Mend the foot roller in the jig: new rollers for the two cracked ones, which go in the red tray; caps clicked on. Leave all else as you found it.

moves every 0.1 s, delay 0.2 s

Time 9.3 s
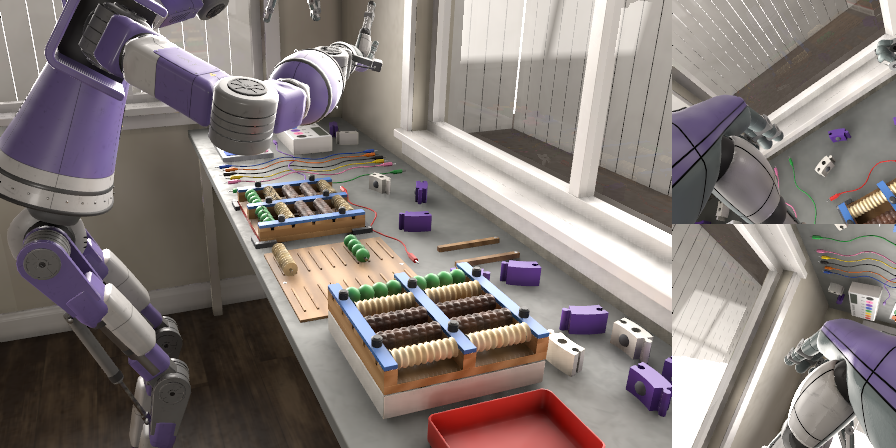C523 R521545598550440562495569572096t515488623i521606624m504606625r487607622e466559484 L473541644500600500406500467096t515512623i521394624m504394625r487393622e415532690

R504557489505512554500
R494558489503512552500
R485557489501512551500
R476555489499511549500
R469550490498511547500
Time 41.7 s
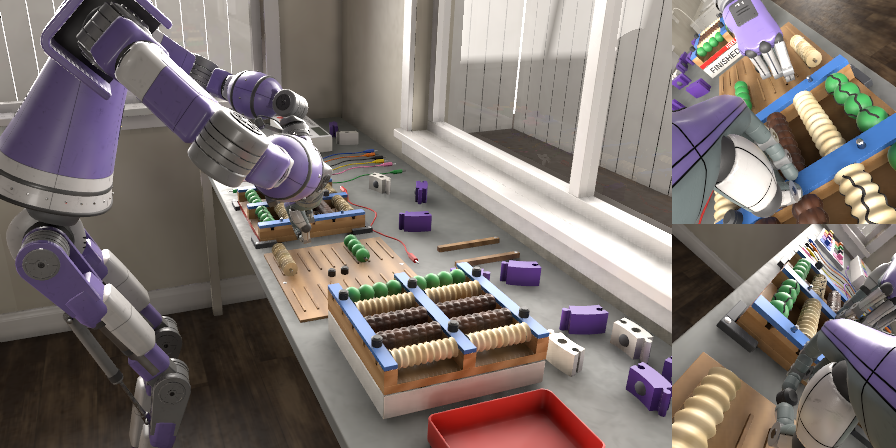C523 R481652571513599508468496595003t517534606i519559607m507545563r490543555e460573485 L476642621501600500467501594002t517464624i521446624m504448623r488450622e408580681

Lt500482494
Lt500485495i500507497m500499500
R502501500 Lt500490497i500504499m500498501
R502504501 Lt499492498i500503499m500497501
R502507502 Lt499494498i500502499
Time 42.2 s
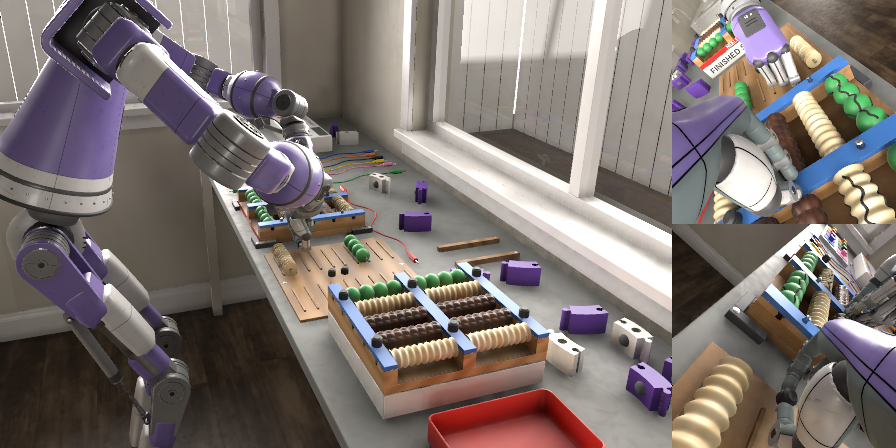C523 R480654571513599508468496595003t517534606i519559607m507545563r490543555e460573486 L476642621501600500467501594001t517464624i521446625m504449623r488450622e408580681

R501507502
R501506501
Lt500490497i500504499m500499501
Lt500484495i500508498m500501500
Rt502508496i500493496 Lt501479492i500511496m500502499
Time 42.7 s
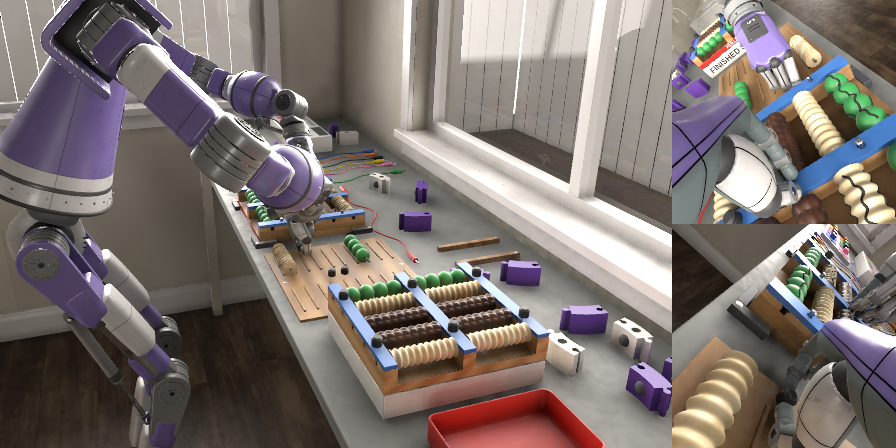C523 R481657572513599508468496595003t517534606i519559607m507545563r490543555e460575487 L476642621501600500467500594002t517464624i520446624m504448623r488450622e408580681

Lt501480492i500510496
Rt502506497i501494497 Lt500484494i500507497m499500500
R501501500500501500500t501502499i501498499 Lt500486496i500506498m500499501
Rt500499500i501500500 Lt499488496i500506498m500498501
Ri500501500 Lt499489497i500505499
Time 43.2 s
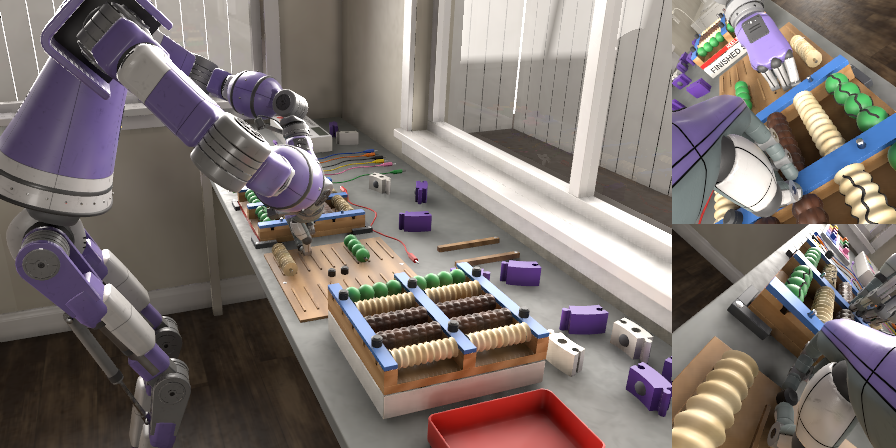C523 R481657572513599508468496595004t517534606i519560607m507545563r490543555e460575487 L476642621501600499467501594001t517463624i521446625m504449623r488450622e408580681

Rt500497500i500502500 Lt499491497i500504499m500498501
Rt500497501i500503500 Lt499492498i500503499
Rt500494502i500506500m500499502r500499502 Lt499493498
R501500501t500492501i499508501m500499505r500499505 Li500502499m500498501
R502498501t500491501i499505501m500498507r500499506
